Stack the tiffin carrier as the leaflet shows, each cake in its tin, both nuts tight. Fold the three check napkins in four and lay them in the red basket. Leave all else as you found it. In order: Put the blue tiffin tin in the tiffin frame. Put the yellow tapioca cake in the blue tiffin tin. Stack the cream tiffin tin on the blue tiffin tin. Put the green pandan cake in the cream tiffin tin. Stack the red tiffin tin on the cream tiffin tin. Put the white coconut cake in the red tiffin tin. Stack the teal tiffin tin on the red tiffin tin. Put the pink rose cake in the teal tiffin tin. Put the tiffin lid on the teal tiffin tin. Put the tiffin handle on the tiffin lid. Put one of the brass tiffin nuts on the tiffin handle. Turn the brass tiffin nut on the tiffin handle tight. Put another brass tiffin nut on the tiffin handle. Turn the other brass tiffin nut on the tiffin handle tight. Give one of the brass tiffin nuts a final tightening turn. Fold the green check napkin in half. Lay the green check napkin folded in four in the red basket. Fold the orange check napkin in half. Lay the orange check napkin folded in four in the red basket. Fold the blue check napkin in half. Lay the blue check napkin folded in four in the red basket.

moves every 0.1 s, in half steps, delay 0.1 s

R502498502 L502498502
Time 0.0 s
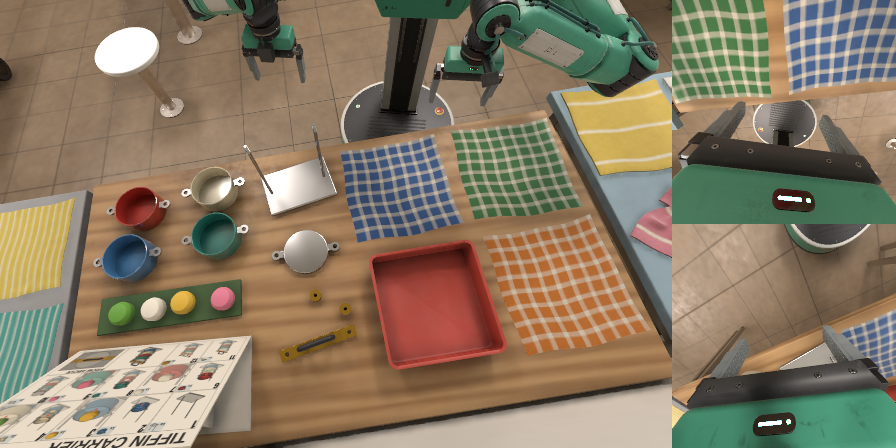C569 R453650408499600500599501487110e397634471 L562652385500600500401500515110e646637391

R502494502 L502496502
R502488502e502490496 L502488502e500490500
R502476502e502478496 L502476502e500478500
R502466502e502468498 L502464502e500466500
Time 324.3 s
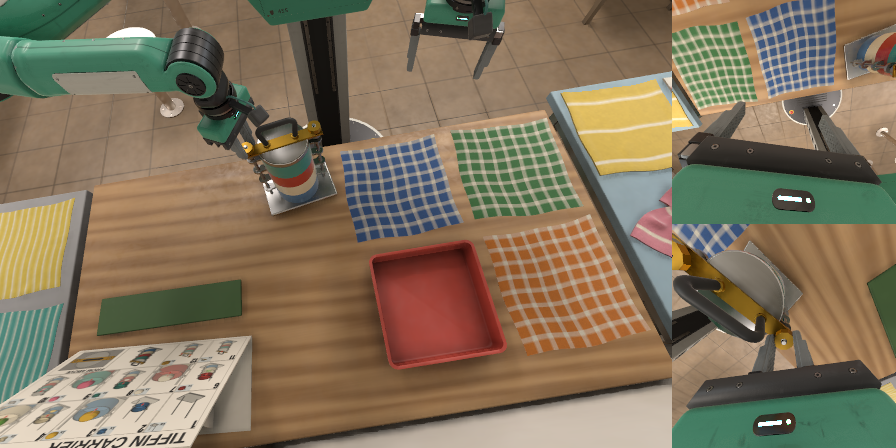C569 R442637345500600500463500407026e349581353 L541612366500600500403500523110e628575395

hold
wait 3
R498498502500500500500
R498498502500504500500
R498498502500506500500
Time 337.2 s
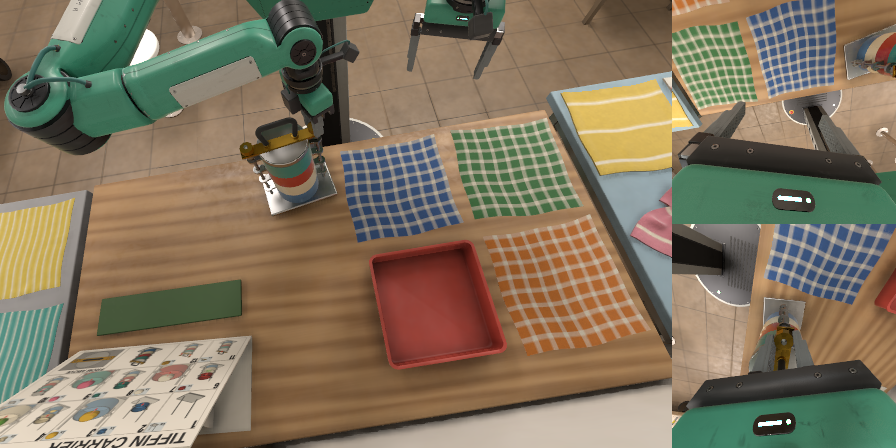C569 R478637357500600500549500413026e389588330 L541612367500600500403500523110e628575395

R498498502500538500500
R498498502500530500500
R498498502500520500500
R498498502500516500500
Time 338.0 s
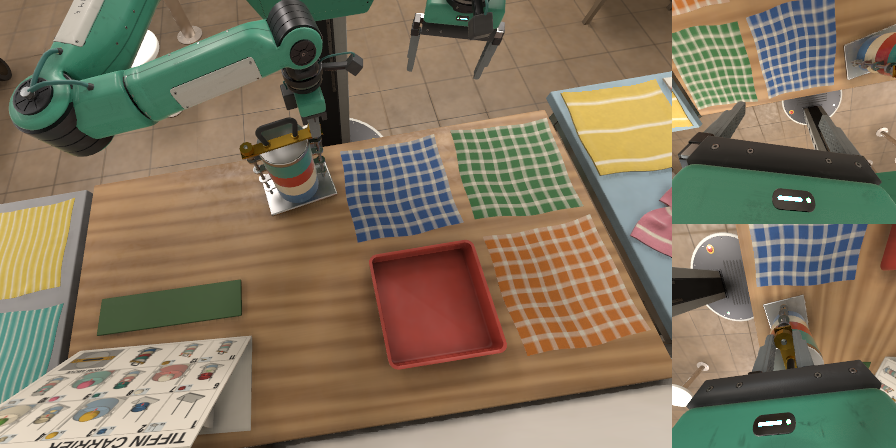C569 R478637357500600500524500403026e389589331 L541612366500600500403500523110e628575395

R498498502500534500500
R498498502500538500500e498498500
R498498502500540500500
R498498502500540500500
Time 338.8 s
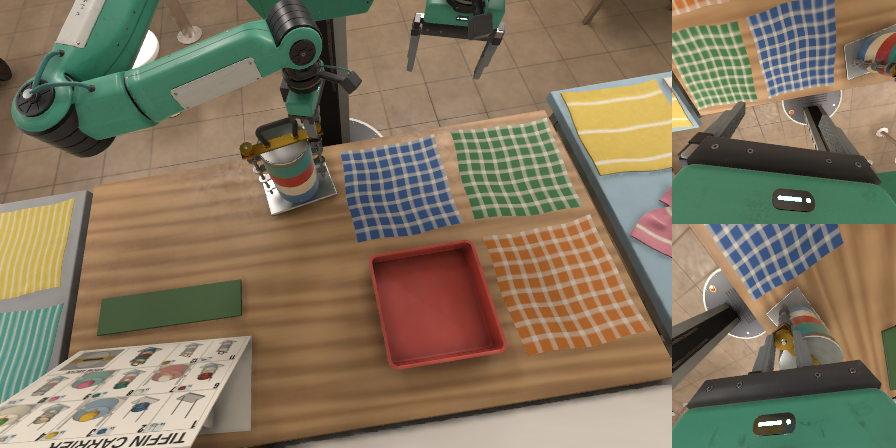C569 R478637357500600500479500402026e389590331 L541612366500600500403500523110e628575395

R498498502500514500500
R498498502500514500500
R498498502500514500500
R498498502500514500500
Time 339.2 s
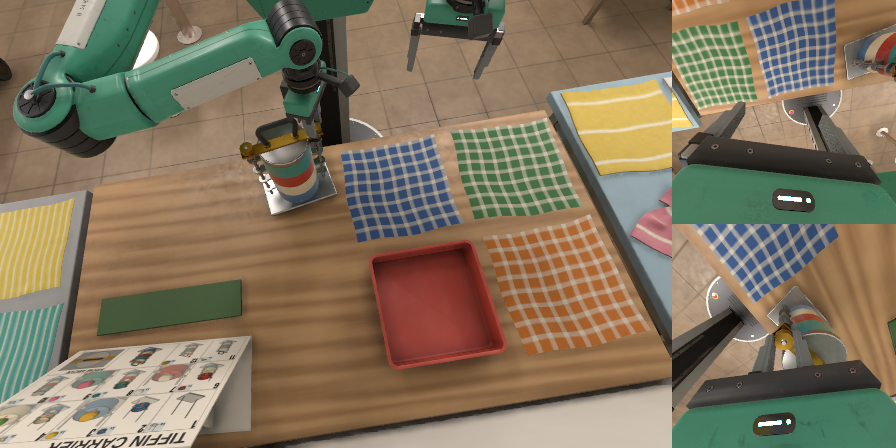C569 R478637357500600500469500405026e389590331 L541612366500600500403500523110e628575395

R498498502500514500500
R498498502500516500500
R498498502500516500500
R498498502500514500500
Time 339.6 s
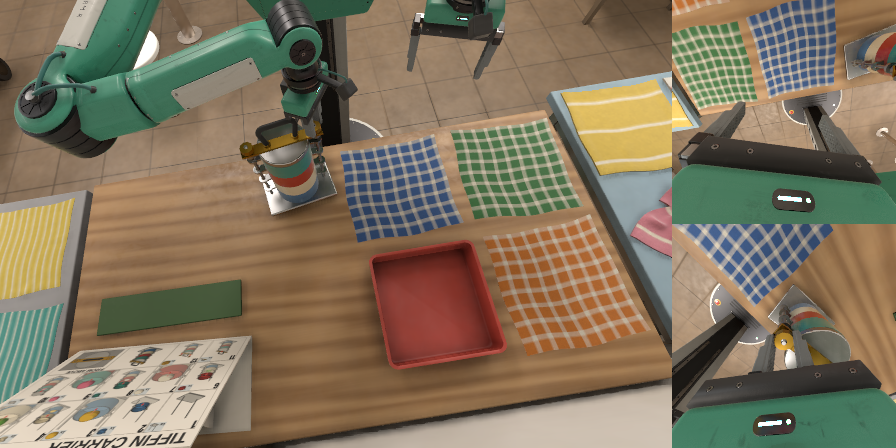C569 R478637357500600500460500408026e389591331 L541612366500600500403500523110e628575395

R498498502500516500500
R498498502500526500500
R498498502500532500500
R498498502500524500500
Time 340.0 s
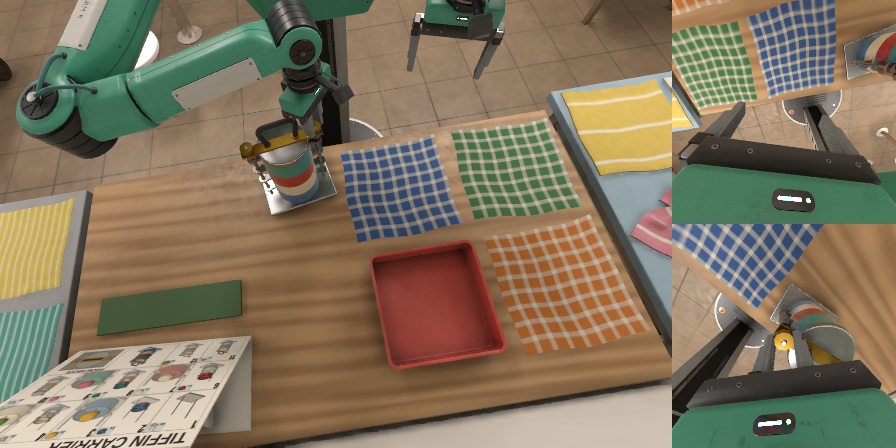C569 R478637357500600500448500415026e389591331 L541612366500600500403500523110e628575395

hold
hold
R498498502500502500515
R498498502500502500509
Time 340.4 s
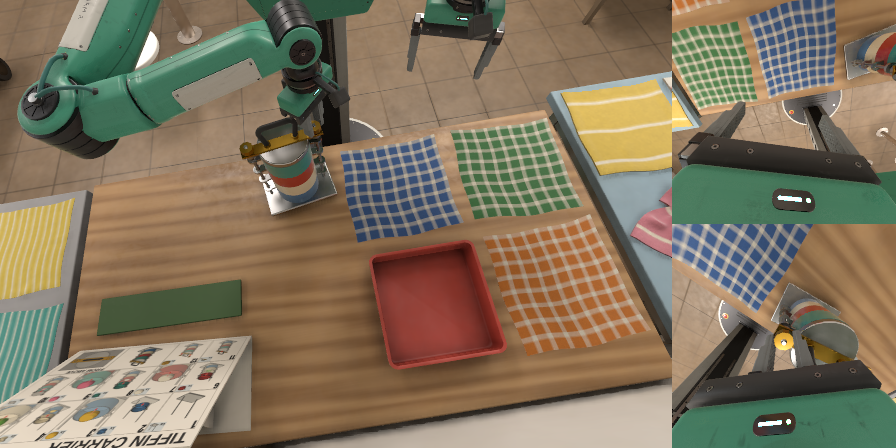C569 R478637357500600500444500417028e389591331 L541612366500600500403500523110e628575395

hold
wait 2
R498498502
R498498502500494500500
R498498502500460500500
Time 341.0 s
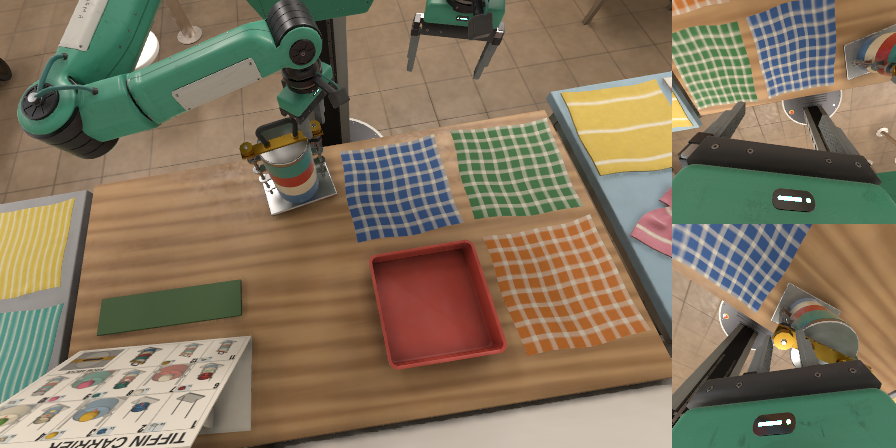C569 R477637357500600500444500417035e389591331 L541612366500600500403500523110e628575395

R498498502500422500500
R498498502500400500500
R498498502500398500500
R498498502500396498500e500484500
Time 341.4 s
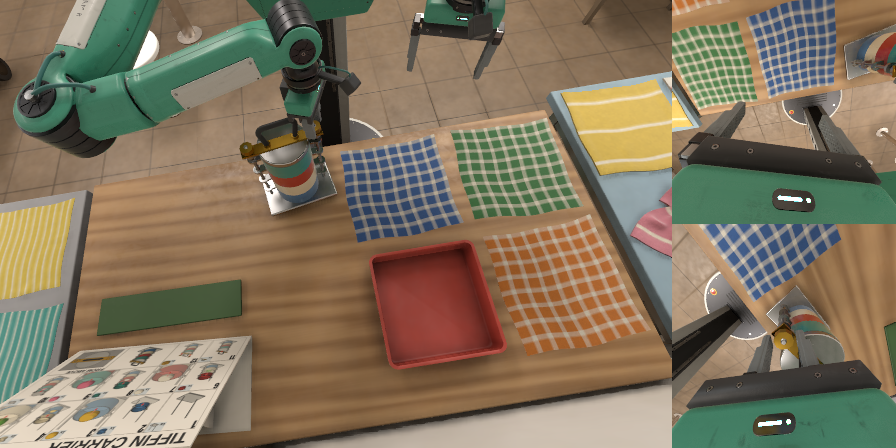C569 R477637357500600500496500400035e390589331 L541612367500600500403500523110e628575395

R498498502500398498500
R498498502500396498500
R498500502500398500500
R498498502500396500500
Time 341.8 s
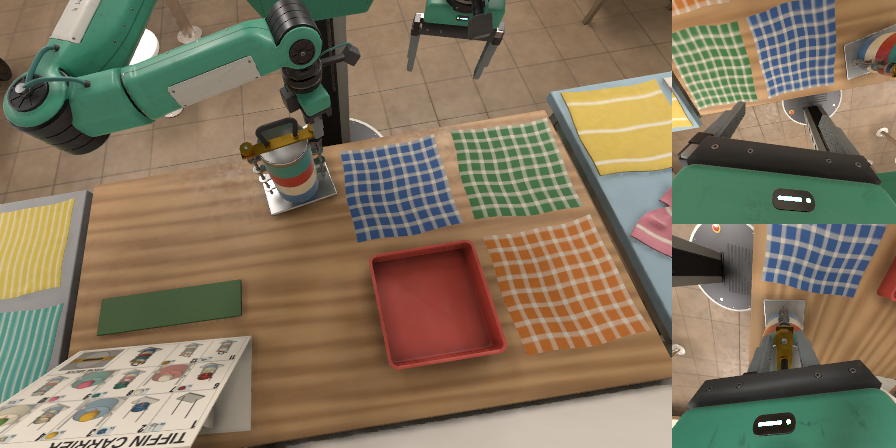C569 R477637357500600500565500424035e389587330 L541612367500600500403500523110e628575395

R500498502500404500500
R500498502500438500500
hold
hold
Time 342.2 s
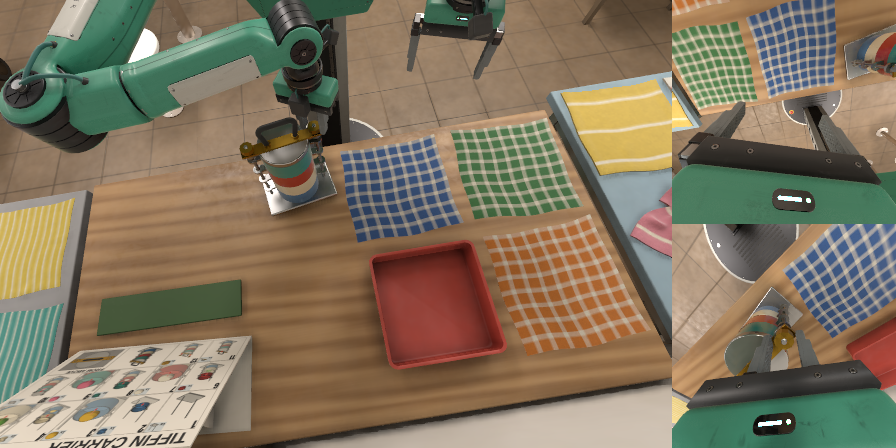C569 R478637357500600500595500469035e390586330 L541612367500600500403500523110e628575395

hold
R498500502500500498465
R496500502
hold
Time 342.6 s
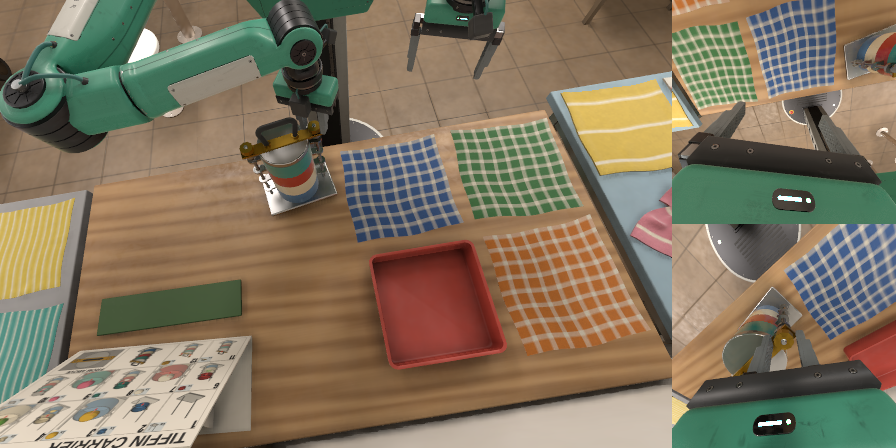C569 R477637357500600500595500469035e389586330 L541612366500600500403500523110e628575395

hold
hold
hold
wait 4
R496498502500514500500
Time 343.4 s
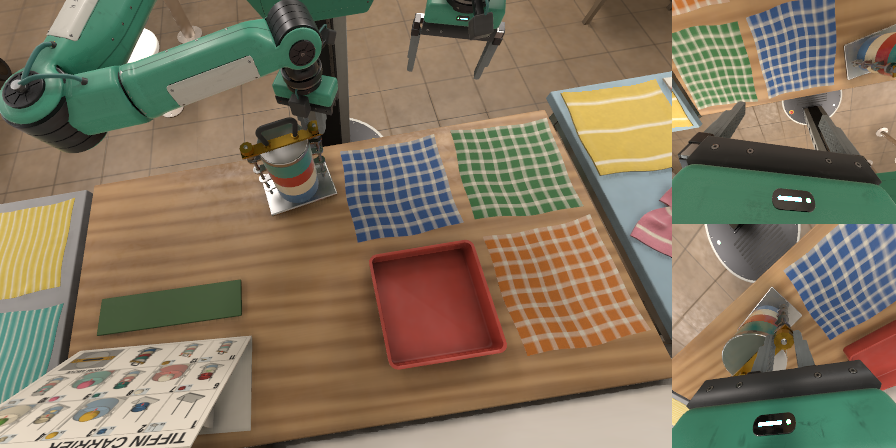C569 R478637357501600500595500469028e389586330 L542612367500600500403500523110e628575395

R496498502500530502500
R496498502500538502500
R496498502500538500500
R496498502500538500500
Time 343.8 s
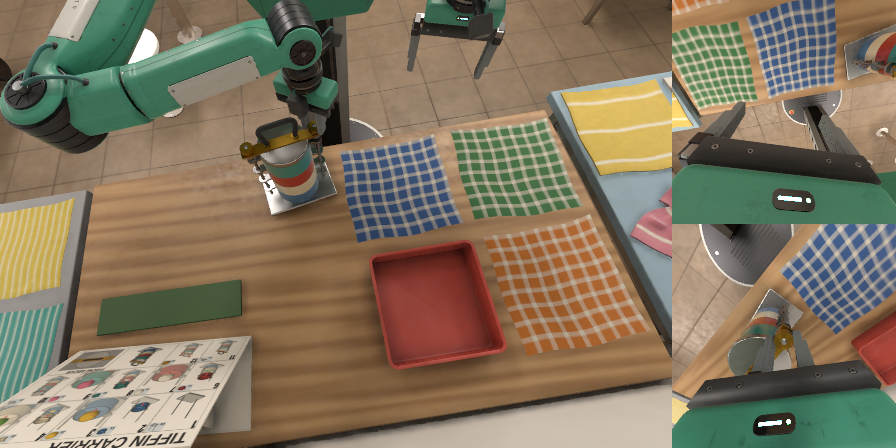C569 R478637357500600500587500450026e389587330 L542612366500600500403500523110e628575395

R496498502500538500500e498496500
R498498502500538502500
R498498502500538502500
R498498502500532500500
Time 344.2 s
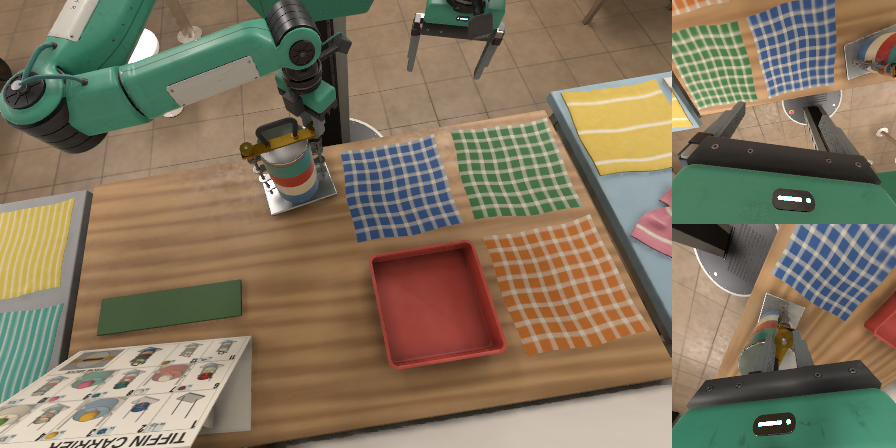C569 R477637357500600500572500431026e389586330 L541612367500600500403500523110e628575395

R498498502500522500500
R498498502500516500500
R498498502500514500500
R498498502500514500500
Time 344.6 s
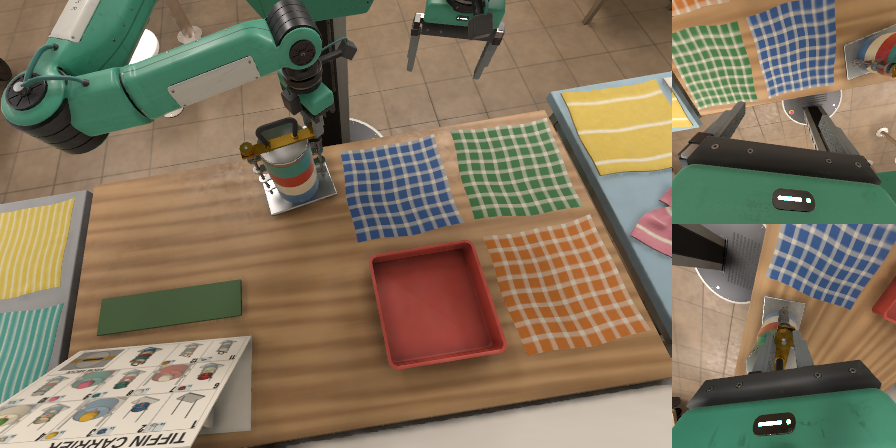C569 R477637357500600500561500421026e389587330 L541612366500600500403500523110e628575395

R498498502500516500500
R498498502500516500500
R498498502500514500500
R498498502500514500500
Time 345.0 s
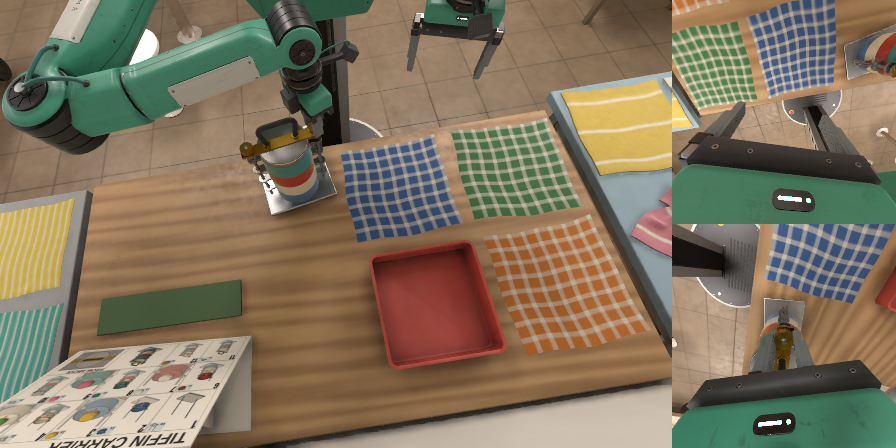C569 R477637357500600500554500416026e389587330 L541612366500600500403500523110e628575395

R498498502500516500500
R498498502500516500500
R498498502500518500500
R498498502500526500500
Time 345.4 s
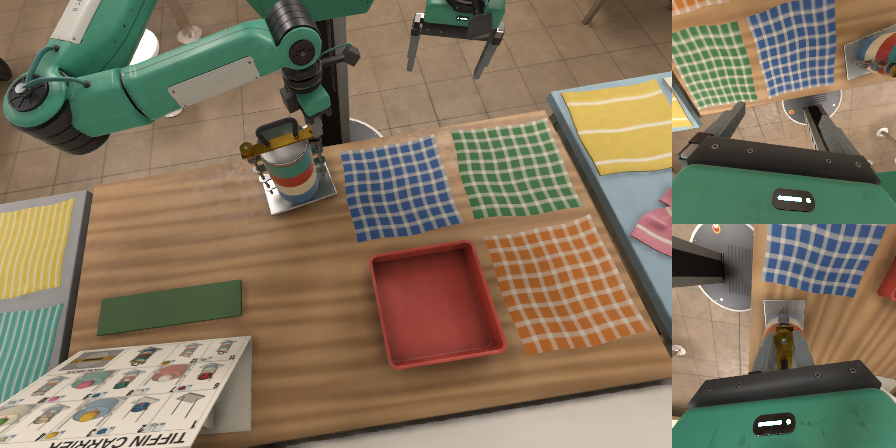C569 R477637357500600500547500412026e389588331 L541612366500600500403500523110e628575395

R498498502500534502500
R498498502500538502500
R498498502500540500500
R498498502500540500500
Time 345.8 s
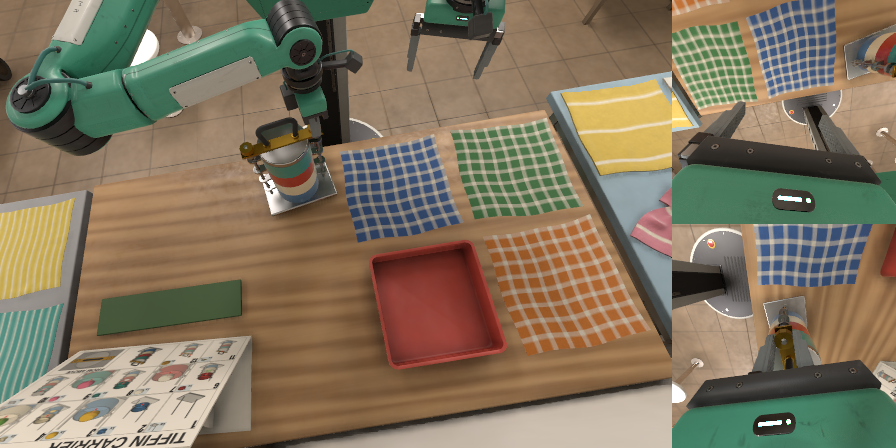C569 R477637357500600500526500403026e389588331 L541612367500600500403500523110e628575395

R498498502500538500500
R498498502500530500500
R498498502500522500500
R498498502500518500500
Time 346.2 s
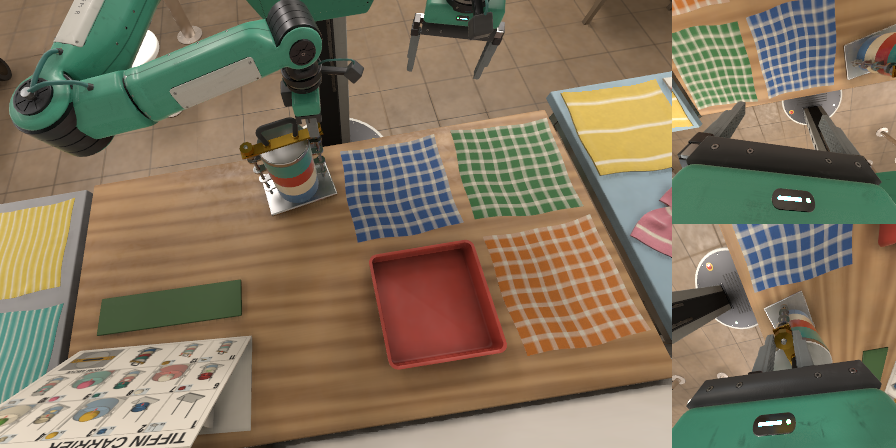C569 R477637357500600500505500400026e389589331 L541612366500600500403500523110e628575395

R498498502500494500500
hold
hold
hold
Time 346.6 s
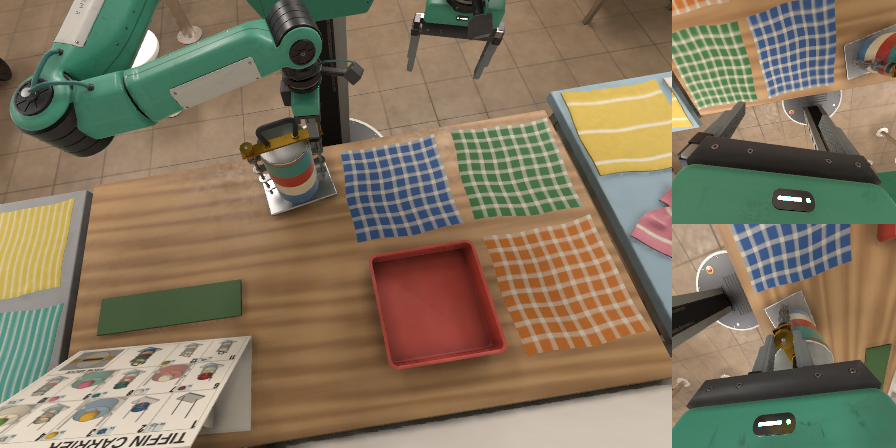C569 R477637357500600500505500400026e389589331 L541612367500600500403500523110e628575395

hold
R498498502500504500500
R498498502500510500500
R498498502500514500500
R498498502500516500500
R498498502500518500500
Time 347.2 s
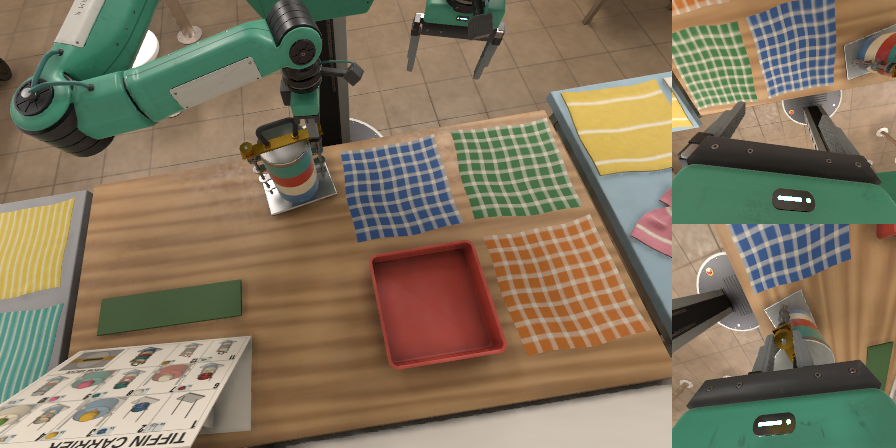C569 R477637357500600500500500400026e389589331 L541612366500600500403500523110e628575395

R498498502500518500500
R498498502500518500500
R498498502500518500500
hold
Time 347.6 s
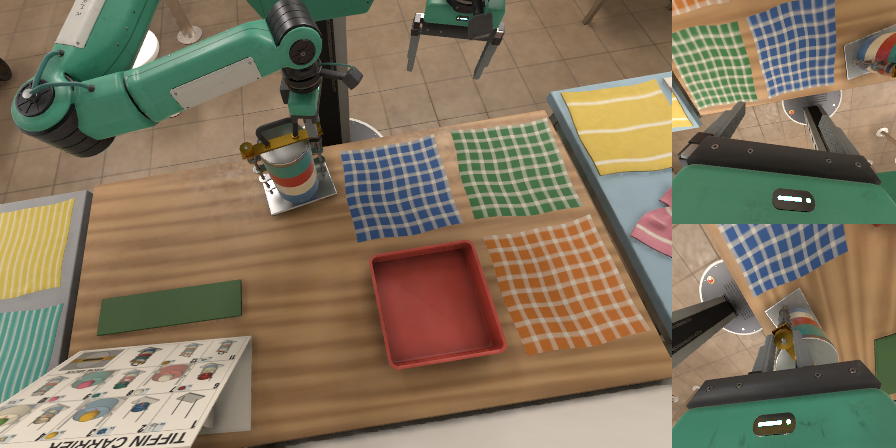C569 R477637357500600500489500401026e389590331 L541612366500600500403500523110e628575395

R498498502500508500500
hold
hold
R498498502500508500500
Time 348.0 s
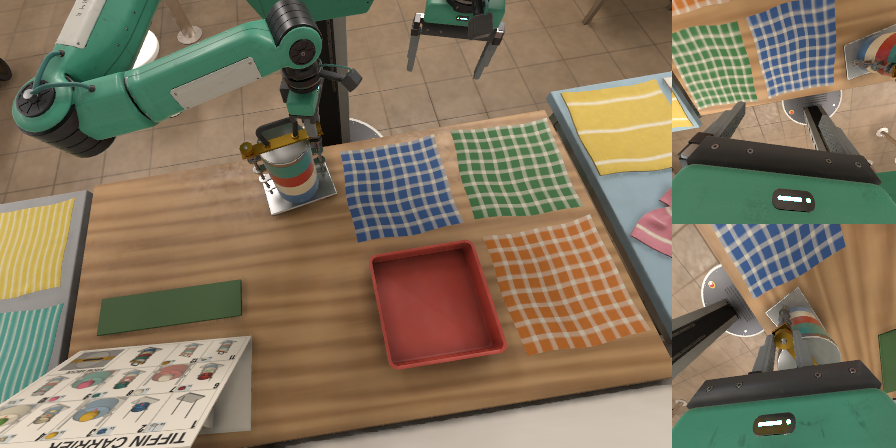C569 R477637357500600500486500401026e389590331 L541612366500600500403500523110e628575395

R498498502500514500500
R498498502500518500500
R498498502500520500500
R498498502500518500500
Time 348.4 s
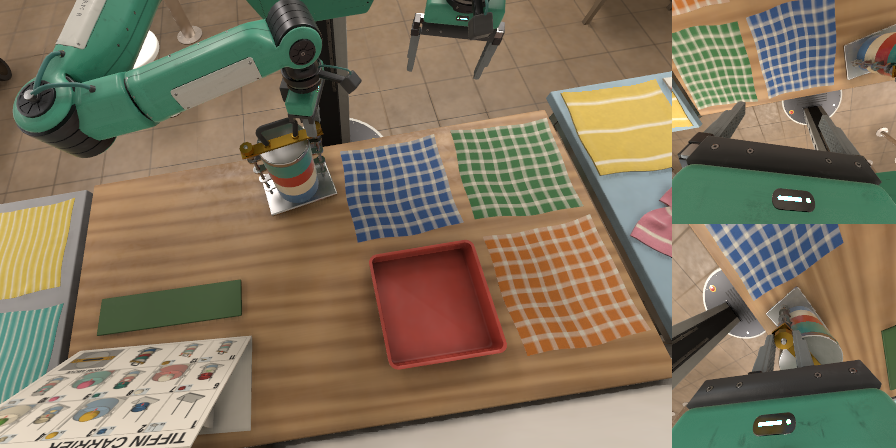C569 R477637357500600500479500402026e389590331 L541612366500600500403500523110e628575395

R498498502500518500500
R498498502500520500500
R500498502500520500500
hold
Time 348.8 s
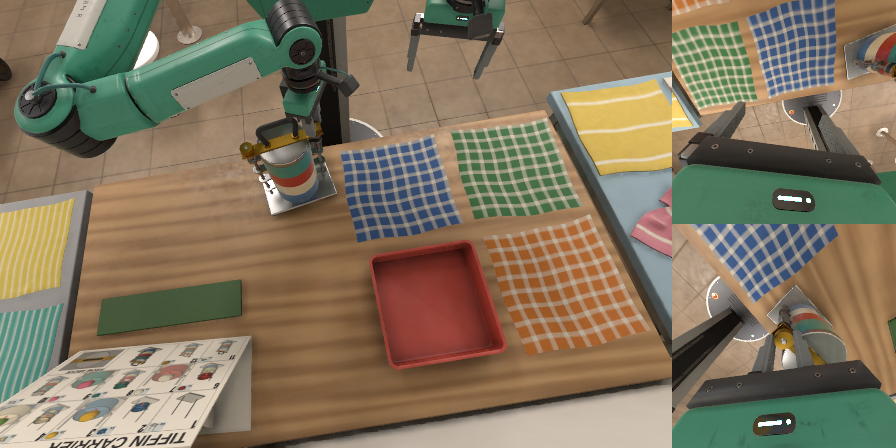C569 R477637357500600500469500405027e389591331 L541612367500600500403500523110e628575395

hold
hold
hold
R498498502500510500500
R498498502500516500500
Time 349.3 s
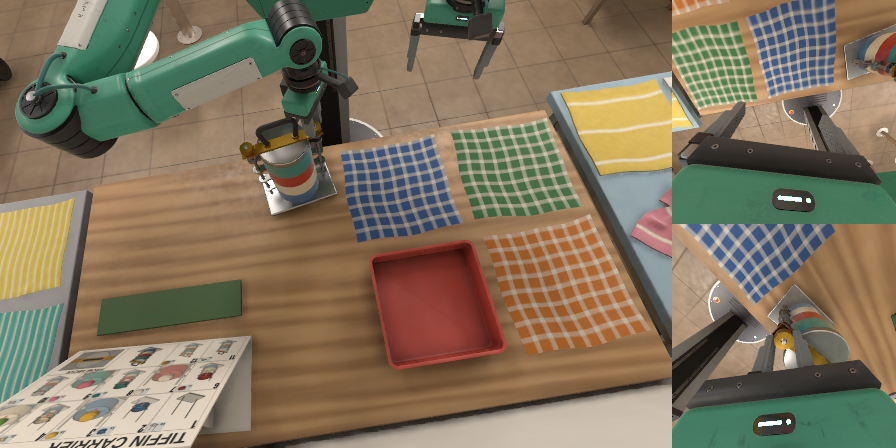C569 R477637357500600500465500406027e390591331 L541612366500600500403500523110e628575395

R498498502500520500500
R498498502500518500500
R498498502500518500500
R498498502500518500500
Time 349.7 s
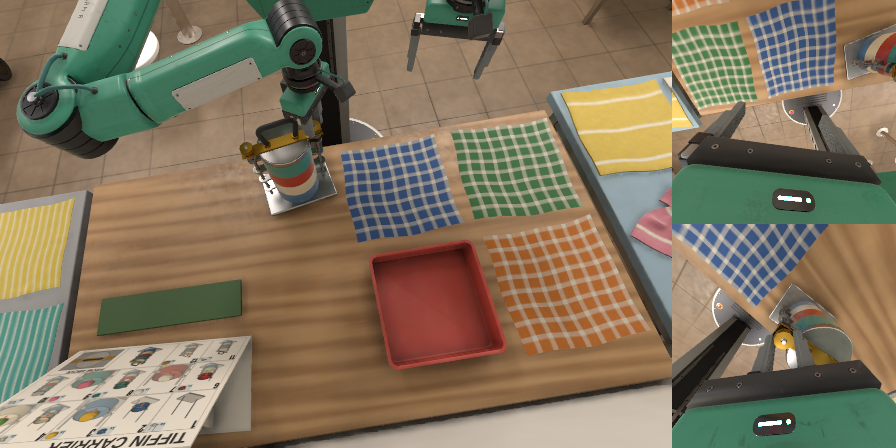C569 R477637357500600500455500411028e390591331 L541612367500600500403500523110e628575395

R498498502500518500500
R498498502500516500500
R500498502500512500500
hold
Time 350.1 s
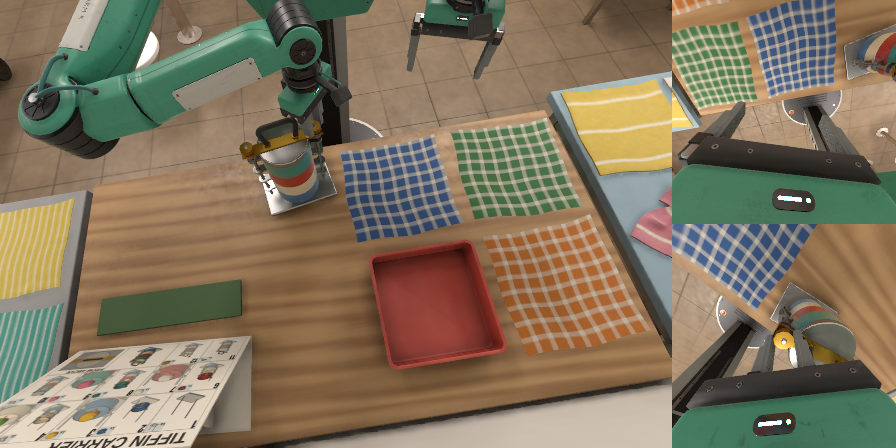C569 R477637357500600500447500415028e390592331 L541612367500600500403500523110e628575395

hold
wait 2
R498498502500502498514
R498498502500502498510
hold
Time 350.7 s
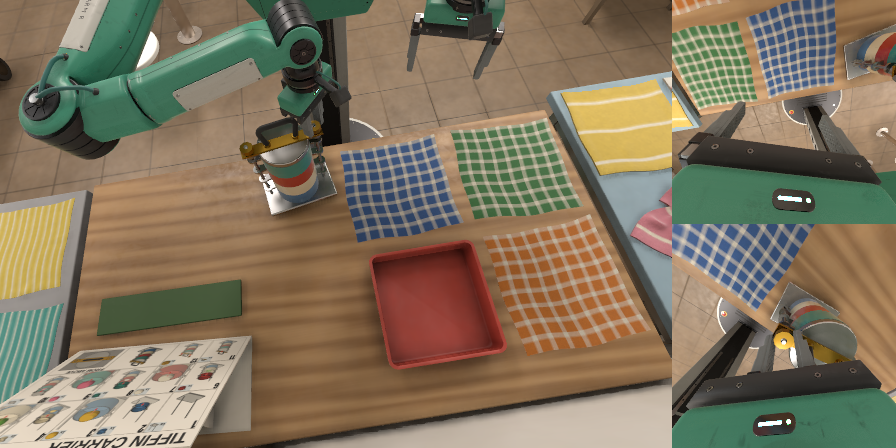C569 R477637357500600500446500416037e389592331 L541612366500600500403500523110e628575395

hold
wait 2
R498492502
R498480502
R500462502
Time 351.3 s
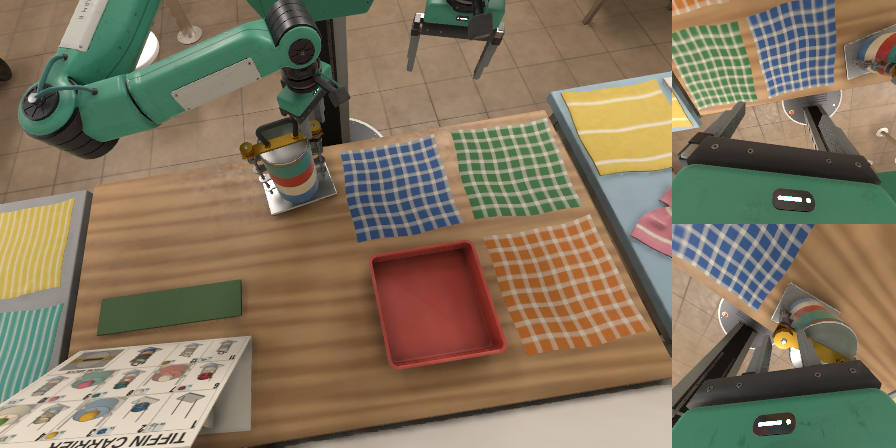C569 R477636357500600500446500416038e389591331 L541612366500600500403500523110e628575395

R500448502
R498440502
R498438500
R498442502e506458496
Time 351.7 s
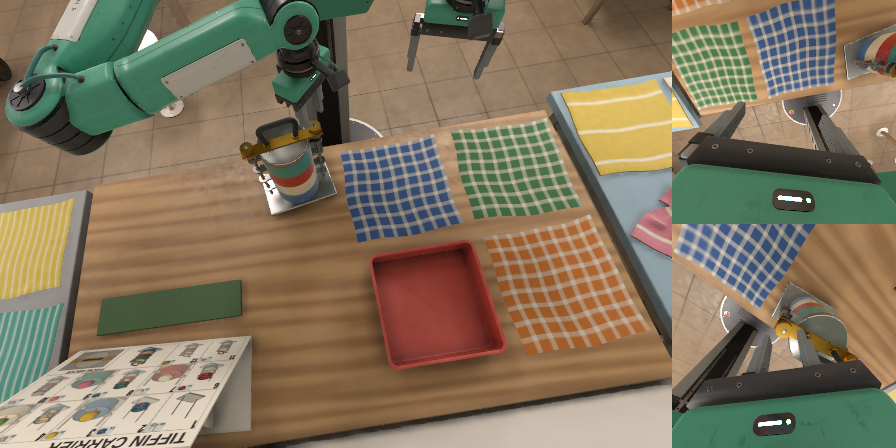C569 R477625357501600500446500416038e390584330 L541612367500600500403500523110e628575395

R498450502e500448496
R500464502e498446498
R498478500e498462500
R498488500e500480502
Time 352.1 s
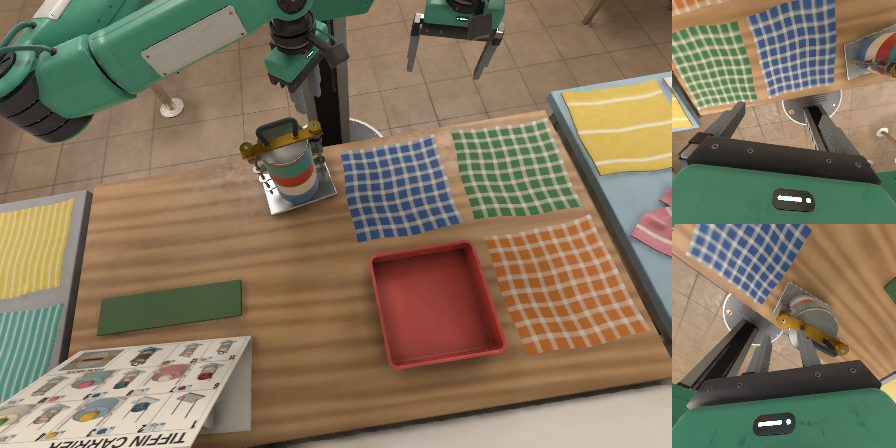C569 R478616357500600500446500416038e390574329 L541612366500600500403500523110e628575395

hold
R498498502
hold
hold
B502506500
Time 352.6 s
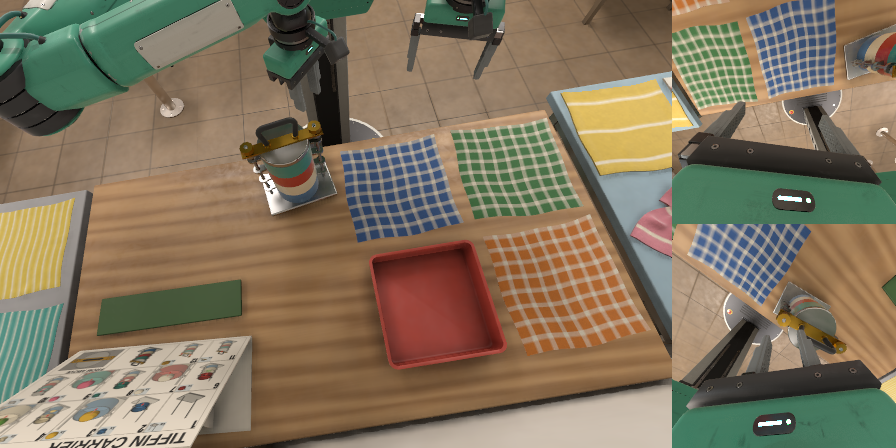C569 R477615357500600500446500416038e390573329 L541612366500600500403500523110e628575395

B505516500
B509527500
B513538501
B516547501
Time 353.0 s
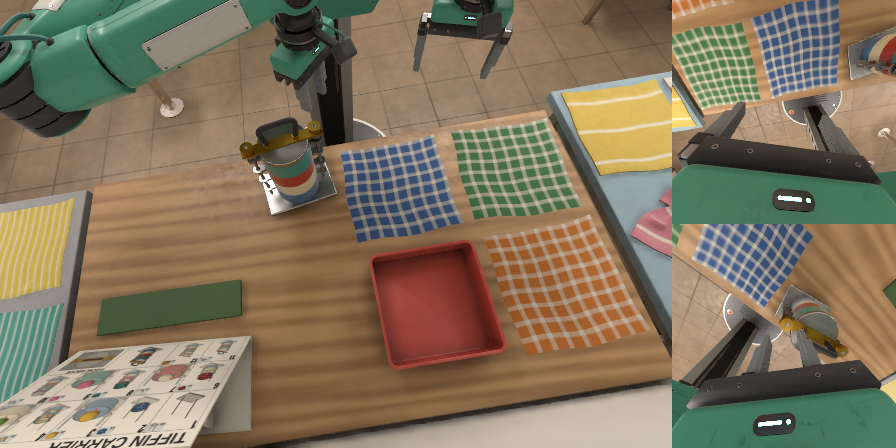C569 R484615356501600500446500416038e401574327 L548611365500600500403500523110e639575393

B518556501
B519560501
B521564501
B522565501
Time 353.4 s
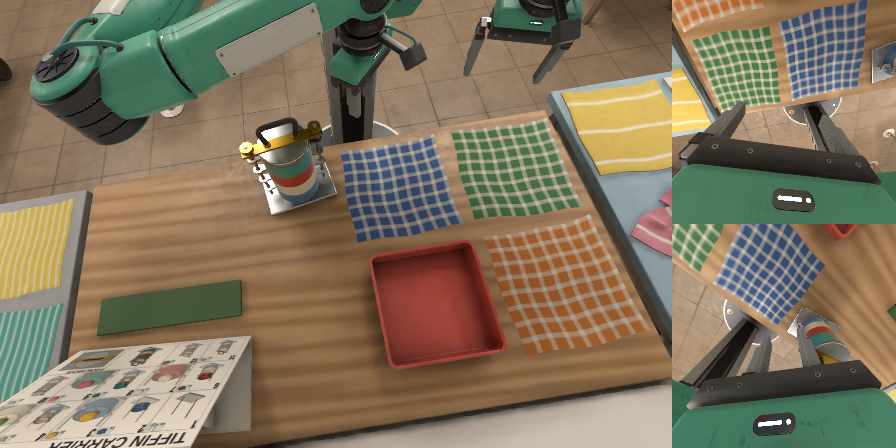C569 R510616352501600500446500416038e426574323 L574612361500600500402500522110e664575389

B521564502
B520561502
B519556501
B517549501
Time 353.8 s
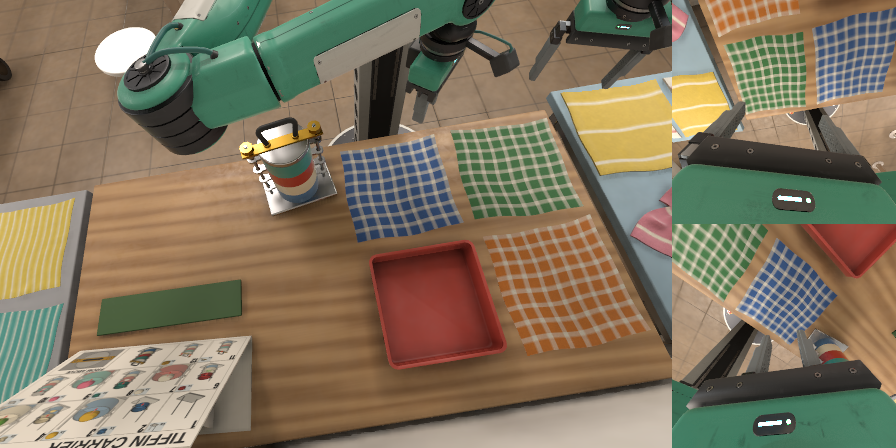C569 R538616347500600500447500415038e453574318 L602612357499600500402499522110e690575385

B513540501
B509529501
B506518500
hold
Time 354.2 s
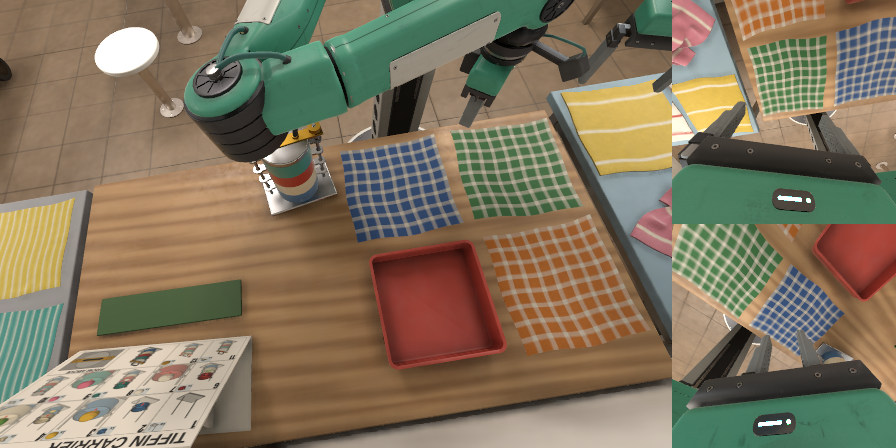C569 R554616344500600500447500415038e466574316 L618612354499600500402499522110e704575383

hold
hold
hold
hold
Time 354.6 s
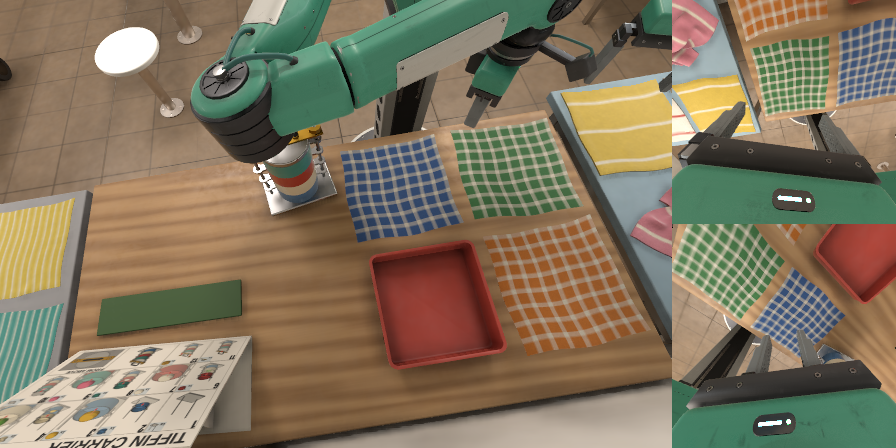C569 R553615344501600500447500415038e467574315 L617611354500600500402500522110e704575383

hold
hold
hold
R500506504 L500510504500502500496
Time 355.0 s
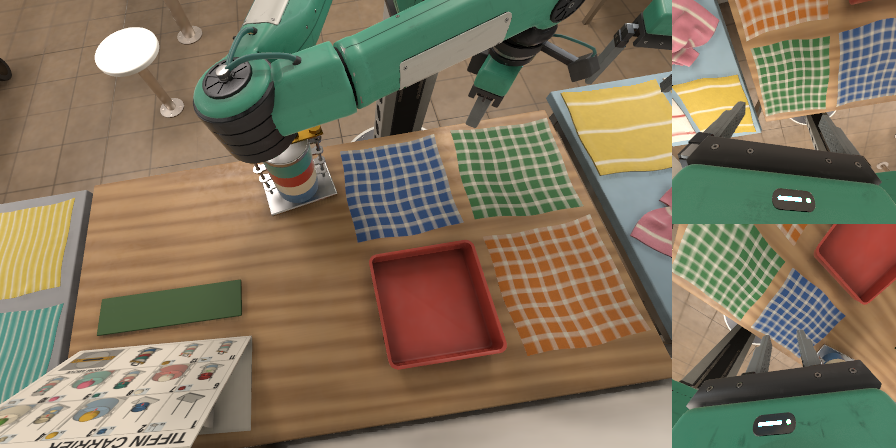C569 R554616344500600500447500415038e467574315 L618612354500600500402500522110e704575383

R506518508500498500505 L506528508500504500485
R514534512500496500500 L512552512500512500500
R518548514500494500504 L516568516500524500493
R520558516500488500500 L516568516500532500500
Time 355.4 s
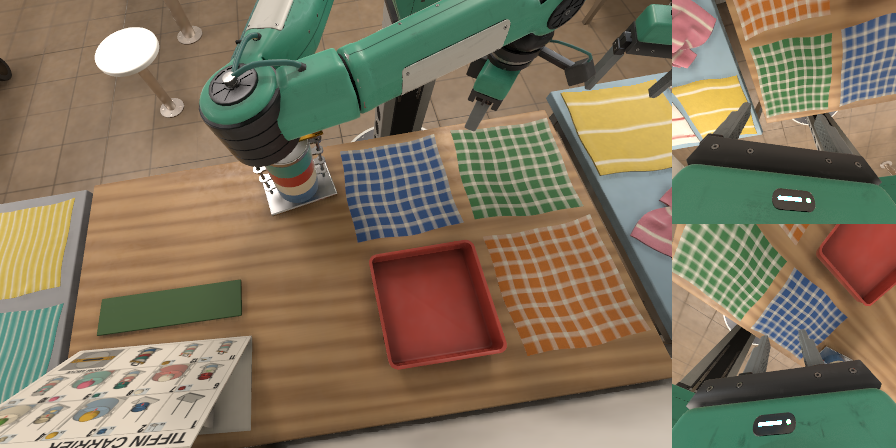C569 R556621345500600500448500414047e470578315 L620619355500600500404500528088e707580388

R522558516500482500503 L514558512498536500494
R520558516498478500500 L510550512498538500500
R520556516498476498503 L510548512500538498493
R520554516500476498500 L510548512500536498500
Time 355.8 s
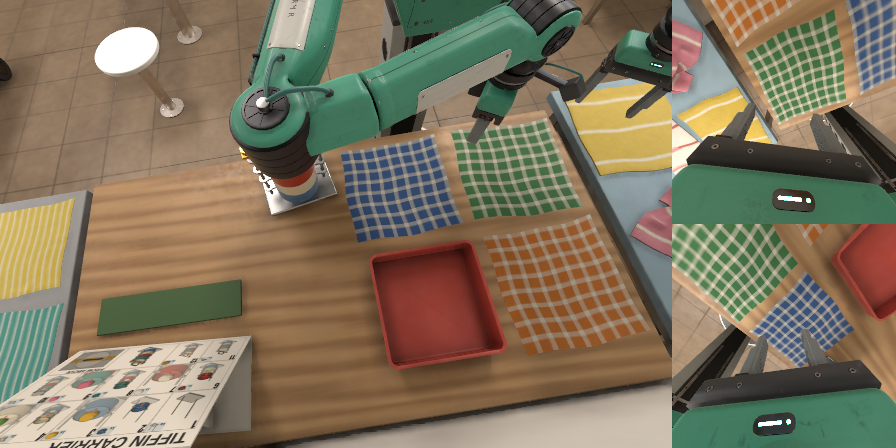C569 R561633348500600500460500408053e476585314 L623632357499600500414500552075e709586394

R520552516500476500504 L510546510500536500494
R520554516500476500500 L510548510498538500500
R520556516500474498503 L512548510498538500493
R520554514500476498500 L510546510500536500500
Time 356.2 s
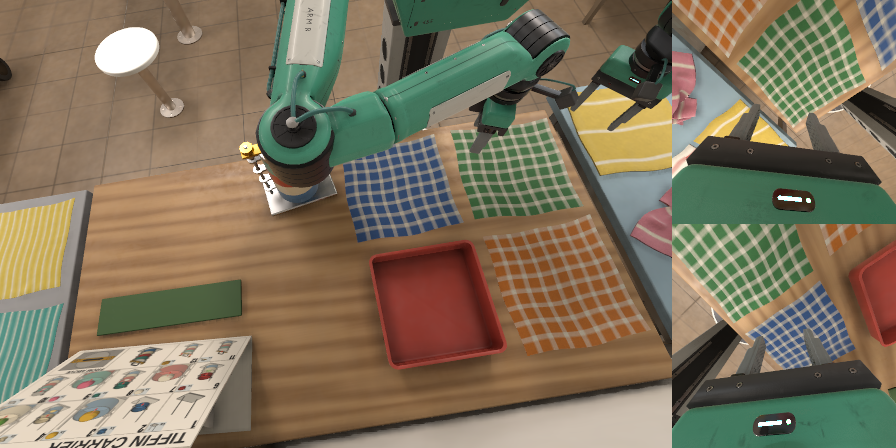C569 R566645351500600500477500403060e482592314 L626642359500600500431500573062e710589399

R518554516500476500500 L510546510500536500500
R520554516498476500500 L510548510500538500500
R520554516498476498500 L510546510498538500500e504502516
R520556516500476498500 L510548512498538500500e504502516
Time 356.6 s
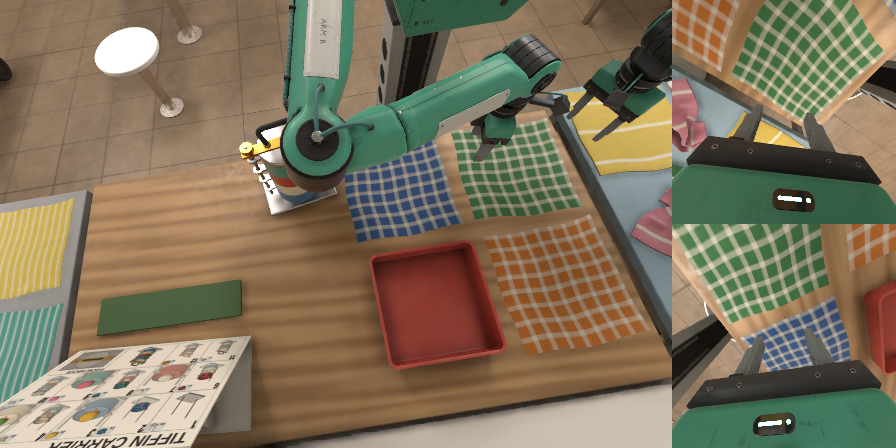C569 R570656354500600500495500400060e488598315 L628653361500600501453499588062e711591403

R520556516500478500500 L510548510498536498497
R522560518500482500500 L512556512500536498497
R522558516500486500500 L514564514500534500500
R518554514 L516570514500526500500
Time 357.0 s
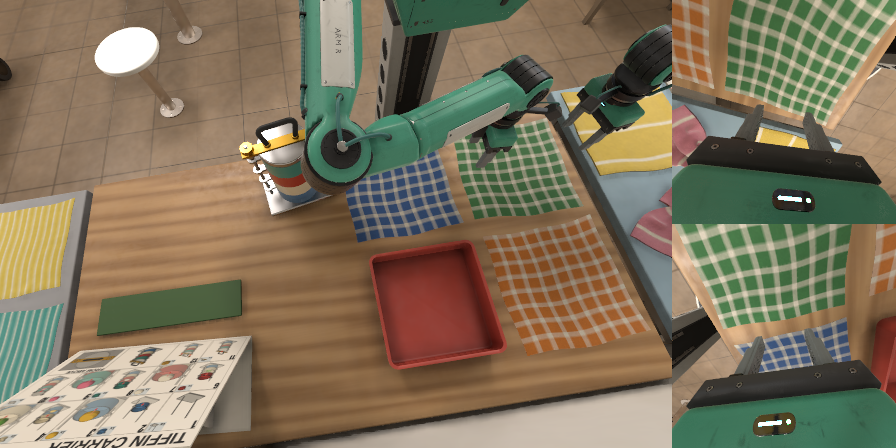C569 R575669357500600500509500400060e494605317 L631664363500600500478500598059e712593407

R516544514500496498500 L516568514500516500500
R510532510 L512552512500508500500
R506520506 L506532508
R502508504 L502512506
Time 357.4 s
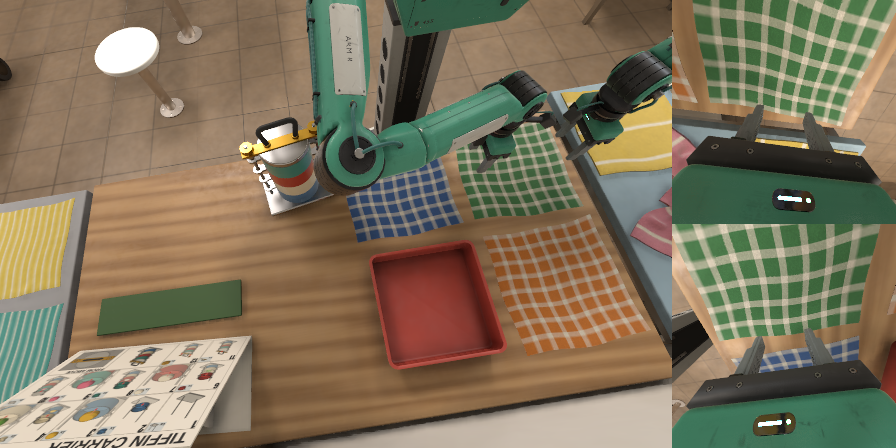C569 R579677359500600500512500401060e497610318 L634677365500600500489500599059e712596409

hold
hold
L498498500
hold
R498502500 L498502500
